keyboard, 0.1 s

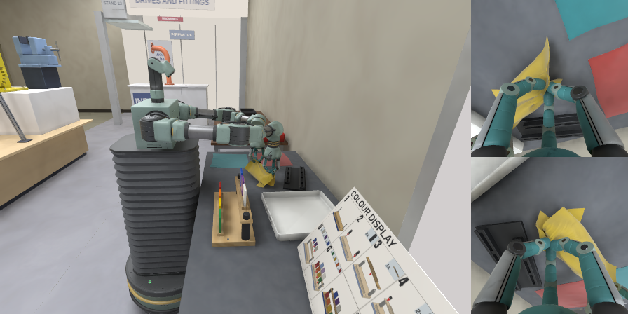R 208 533 1132, 3 100 0, -62 2 79, 0, tips 0 -6 145, 5 6 140, -7 7 145. L 135 534 1301, -1 100 0, -10 0 100, 4, tips 0 2 144, 12 -9 144, -11 -8 143. Base. Camera 617, 1 37 93, 100 -1 0

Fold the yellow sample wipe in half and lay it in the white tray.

R> d7 f3 w1 l1 z3 L> d5 f4 w1 x4
